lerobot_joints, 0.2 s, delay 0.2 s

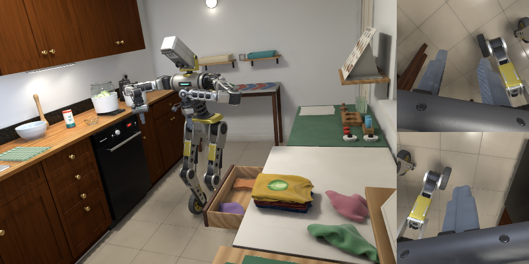R joints 86 54 -85 119 91 -93 29, 376 -201 978, -3 0 -100, 58 -82 -2, 0. L joints 69 55 -65 119 85 -103 26, 374 220 977, -3 0 -100, -57 -82 1, 40. Torso joints 431. Base. Camera 1685 1372 1501, -73 -61 -31, -60 79 -14
{"right_j1.pos": 86.3, "right_j2.pos": 54.1, "right_j3.pos": -85.2, "right_j4.pos": 118.6, "right_j5.pos": 90.5, "right_j6.pos": -93.2, "right_j7.pos": 29.3, "right_grip.pos": 0, "left_j1.pos": 68.9, "left_j2.pos": 55.1, "left_j3.pos": -64.8, "left_j4.pos": 119.3, "left_j5.pos": 84.5, "left_j6.pos": -103.2, "left_j7.pos": 26.2, "left_grip.pos": 36, "t1.pos": 430.6, "forward.pos": 0.0, "left.pos": 0.0, "turn_left.pos": 0.0}

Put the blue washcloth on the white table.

{"right_j1.pos": 86.3, "right_j2.pos": 53.9, "right_j3.pos": -85.2, "right_j4.pos": 118.6, "right_j5.pos": 90.6, "right_j6.pos": -93.2, "right_j7.pos": 29.5, "right_grip.pos": 0, "left_j1.pos": 68.9, "left_j2.pos": 55.2, "left_j3.pos": -64.8, "left_j4.pos": 119.3, "left_j5.pos": 84.6, "left_j6.pos": -103.2, "left_j7.pos": 26.2, "left_grip.pos": 36, "t1.pos": 430.6, "forward.pos": 114.1, "left.pos": 7.4, "turn_left.pos": 7.0}
